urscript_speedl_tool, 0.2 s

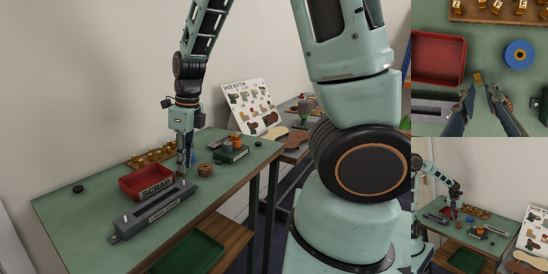R -79 297 553, -13 99 5, 38 0 92, 21. Base. Camera 343, -2 36 93, 100 5 0

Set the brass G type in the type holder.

speedl(in_tool([-0.006, 0.000, 0.012, 0.00, 0.00, 0.00]), a=5)
rq_move(216)
set_base([0.000, 0.000, 0.00])
